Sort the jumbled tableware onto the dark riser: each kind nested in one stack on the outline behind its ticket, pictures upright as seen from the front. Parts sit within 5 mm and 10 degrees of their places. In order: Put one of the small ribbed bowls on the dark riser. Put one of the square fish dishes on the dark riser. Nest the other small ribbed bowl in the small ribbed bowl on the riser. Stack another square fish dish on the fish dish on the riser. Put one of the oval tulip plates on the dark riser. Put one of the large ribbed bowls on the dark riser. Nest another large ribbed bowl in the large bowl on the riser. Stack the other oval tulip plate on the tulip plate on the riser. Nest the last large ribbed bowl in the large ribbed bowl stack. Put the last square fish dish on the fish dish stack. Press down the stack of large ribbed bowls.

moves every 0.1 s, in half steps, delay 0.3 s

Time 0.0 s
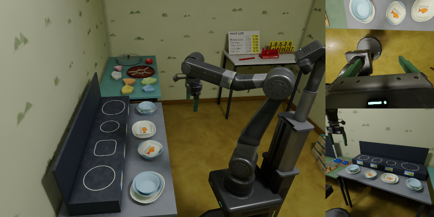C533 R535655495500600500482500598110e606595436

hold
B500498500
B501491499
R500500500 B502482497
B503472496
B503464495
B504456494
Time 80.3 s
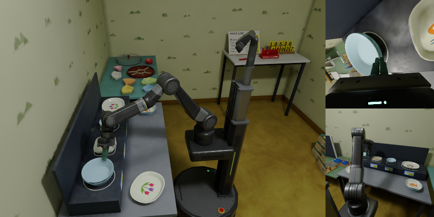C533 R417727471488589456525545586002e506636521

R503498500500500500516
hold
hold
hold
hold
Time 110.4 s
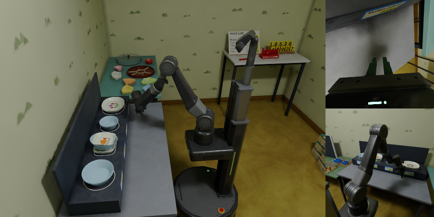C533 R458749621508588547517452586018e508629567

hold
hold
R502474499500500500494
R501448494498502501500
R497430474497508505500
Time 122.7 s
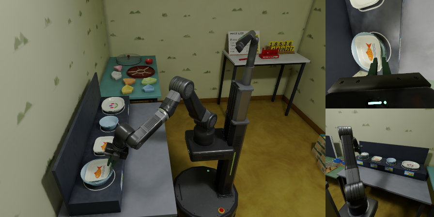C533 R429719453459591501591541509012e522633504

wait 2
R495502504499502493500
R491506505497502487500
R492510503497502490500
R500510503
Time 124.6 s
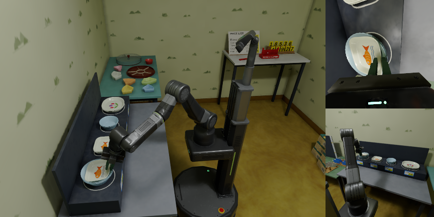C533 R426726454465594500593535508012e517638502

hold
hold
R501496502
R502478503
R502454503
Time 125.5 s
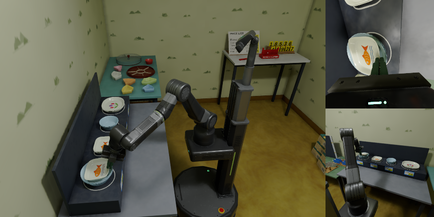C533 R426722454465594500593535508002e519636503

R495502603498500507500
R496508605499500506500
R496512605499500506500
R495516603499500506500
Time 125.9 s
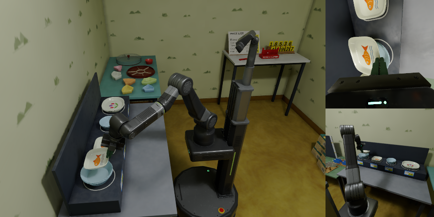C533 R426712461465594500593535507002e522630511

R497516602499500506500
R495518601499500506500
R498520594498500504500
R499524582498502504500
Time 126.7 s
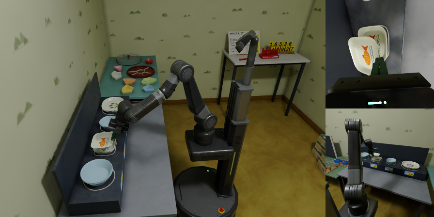C533 R423719504458591497590542507002e525622531

hold
hold
hold
R500514500
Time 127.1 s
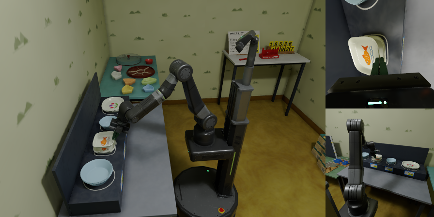C533 R422725512457590497590544506002e523622532

R501528502500502503500
R501528502
R503518500
R503514500
R501508502
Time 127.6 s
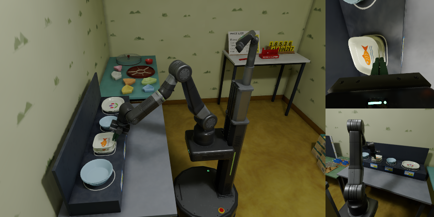C533 R422727512456590497590544506002e522623531

R501502502
hold
hold
R501498502500500500516
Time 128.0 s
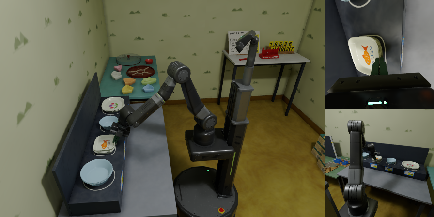C533 R422732512456590497589544506002e520624531

hold
hold
hold
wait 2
R507490502
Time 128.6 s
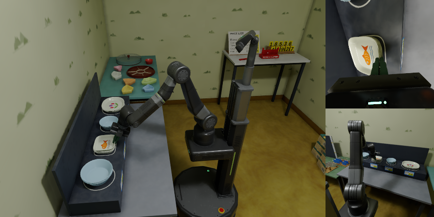C533 R422732512456590497589544506010e520624531

R516472500
R519458498498498501500
R517456492498496501500
R513468472500490500500
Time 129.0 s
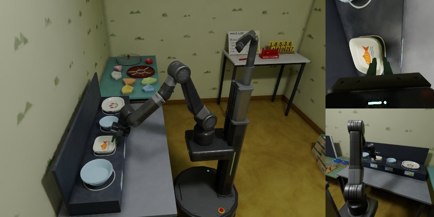C533 R423730512456590497589544506018e521624531

R510482441500482503500
R508492420500474503500
R511496407498468504500
R510496403498466504500
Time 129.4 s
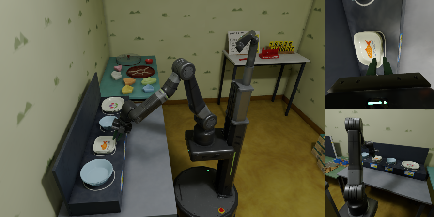C533 R426723508455589494589545510018e527620532

R511496402498468504500
R511498407498470504500
R510498416498472504500
R510498429497474502500
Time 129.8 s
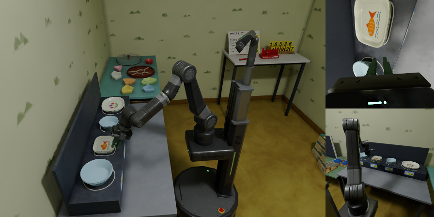C533 R428722488455588484583548530018e527622527

R510498441498480501500
R506496459498486501500
R504498479
hold
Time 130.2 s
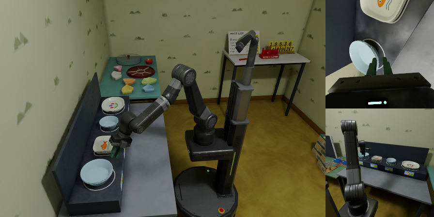C533 R430722470458587474574550545018e526624521

hold
hold
hold
R495510497
R488522492
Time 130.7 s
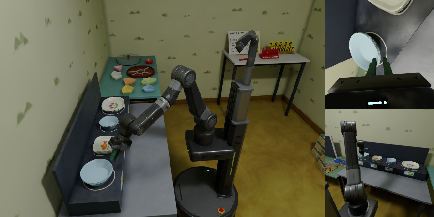C533 R430722466459587472572550548018e526625519

R485530491
R487528493
R487526493
R489522493
R495512497
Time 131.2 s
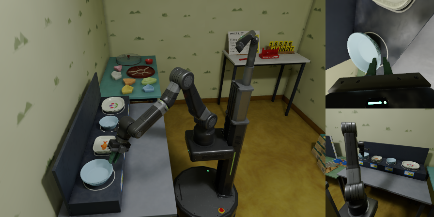C533 R428726464459587472572550548018e523627517

hold
R502498503
hold
hold
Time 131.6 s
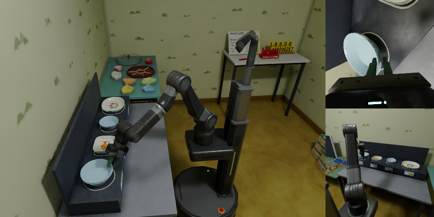C533 R425731462459587472572550548018e519630514

hold
R501498502501500502482
hold
hold
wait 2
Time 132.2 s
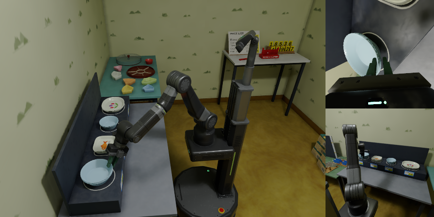C533 R425731462458586472572550548018e519630514

hold
R501498502498500501500
hold
hold
hold
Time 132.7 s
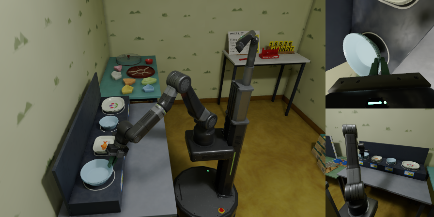C533 R425731462458587472572550548007e519630514

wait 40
R501492502
R501480502
R502470503
R508470504
R511480504
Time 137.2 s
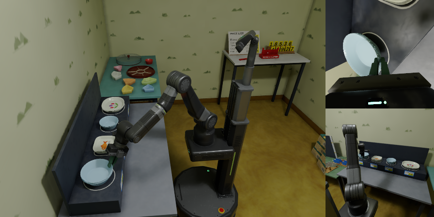C533 R425731462458587472572550548007e519630514

R510488503
hold
hold
hold
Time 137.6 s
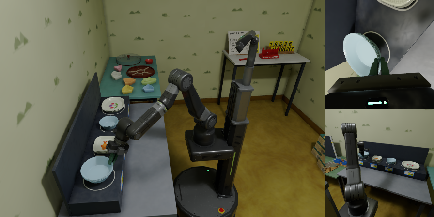C533 R427726463458586472572550548007e522628516

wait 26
R498506501500500497500
R493514501502500493500
R493516501
R498512501500500500500
R504508502
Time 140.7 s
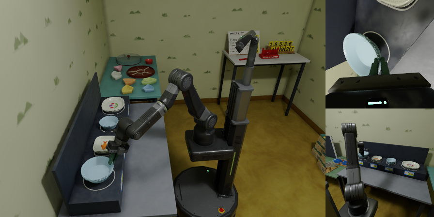C533 R427726463459587472572550548007e521628515

R503504500
R501502502
hold
hold
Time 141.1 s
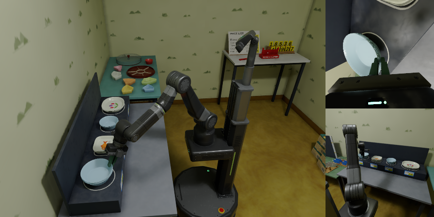C533 R426730462461588473573547549007e519630514

hold
hold
hold
hold
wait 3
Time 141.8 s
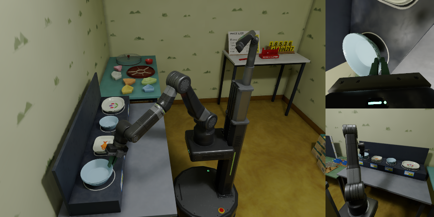C533 R425731462461588473573548549007e519630514

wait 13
R502498503502500499540
R502498503502500499540
R504498502500500500540
R503498500500500500540
R501496502
hold
R508486507
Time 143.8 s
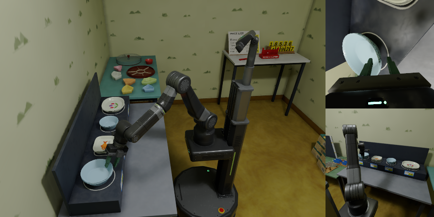C533 R426731462461588473573547549047e519631514

R518460514
R524442517
R518440514
R515438509
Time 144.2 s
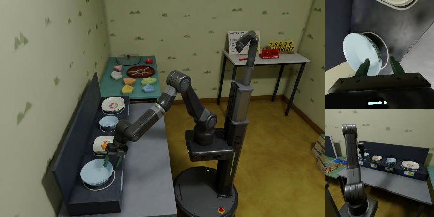C533 R426730463461588474573547549060e520630514

R516426510
R529418518
R547422527
R559442535
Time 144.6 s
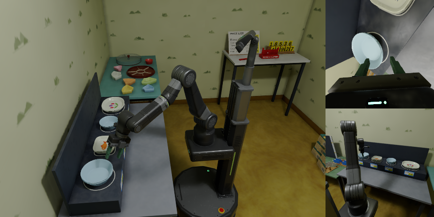C533 R430718465461588474573547549060e526625519

R565472540
R563492537
R555498531
R540500522
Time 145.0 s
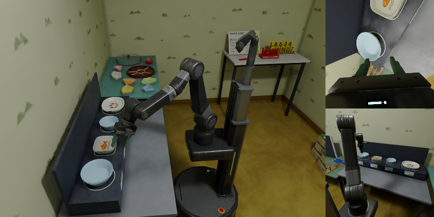C533 R440702471461588473573547549060e537618528

R520500512
R505500503
hold
hold
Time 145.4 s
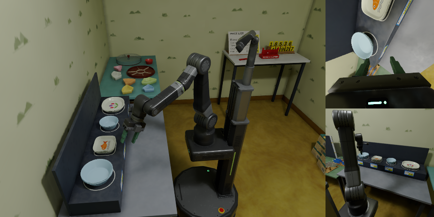C533 R450701477461588473573547549060e547614535

R493510491500508500460
R484520477498516501500
R476532463498524501500
R471538457500528503500
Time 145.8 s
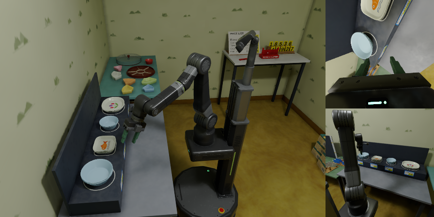C533 R450701477461588474574547549060e547613535

R466544450500532503500
R465544449498534504500
R466544450498536504500
R467542452498534504500
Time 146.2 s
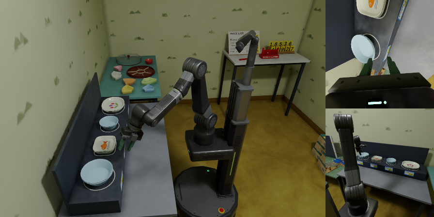C533 R444709468456588482581548534032e541617527

R472536461500528503500
R479528471500520503500
R490514485498512501500
R498504497
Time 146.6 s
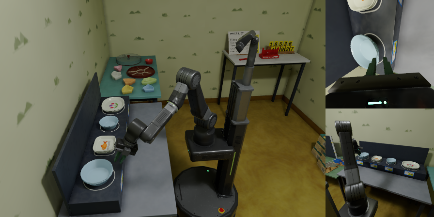C533 R437719457451587493586550512020e531625513

R500498500
hold
hold
hold
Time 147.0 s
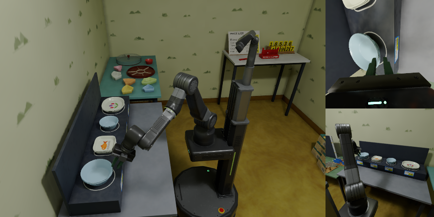C533 R435722454450587497586550506020e528629507

R494510499
R486520498
R482528499
R483528501
R484528502
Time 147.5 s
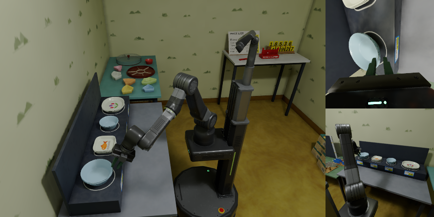C533 R434723453450587496586550506020e527630506

R486522501
R493512501
hold
hold
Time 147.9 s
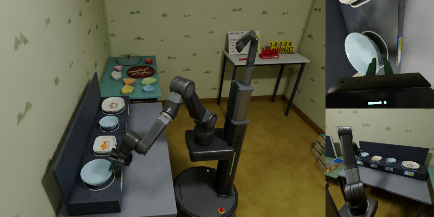C533 R430730453450587497586550506020e523634504

hold
R501498502501500502480
hold
hold
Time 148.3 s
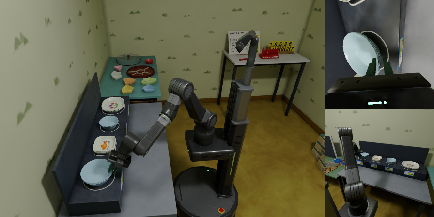C533 R429731453450587496586550506020e522635503

hold
hold
hold
hold
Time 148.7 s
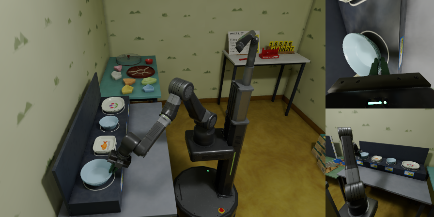C533 R429731453450586497586550506007e522635503

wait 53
R502496503
R504496505
R505496506
hold
R505496503
hold
R502498503
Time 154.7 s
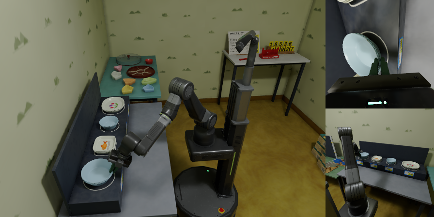C533 R429731453450587497586550506007e522634503

R501498502498500501500
hold
hold
hold
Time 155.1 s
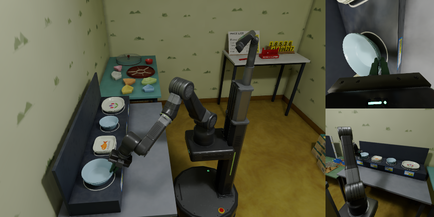C533 R430731454450587497586550506007e522634503

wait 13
R502498503501500502540
R502498503501500502540
R501498502500500500540
R501498502500500500540
R501498502500500500540
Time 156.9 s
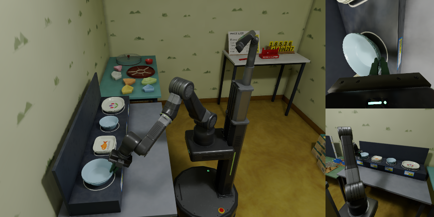C533 R430731454450586497586550506007e522634503

R502498503500500500523
hold
hold
hold
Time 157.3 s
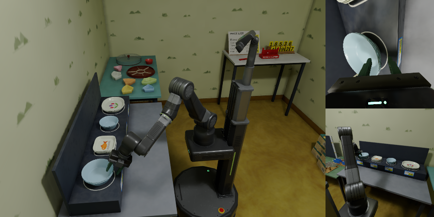C533 R430731454450587497586550506047e522634503

hold
R501496502
R514476502
R528452503
R529438505
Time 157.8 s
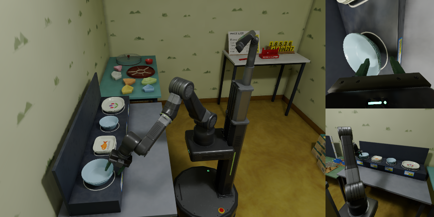C533 R430731454450587497586550506060e522634503

R519440505
R515434506
R520422509
R536418523
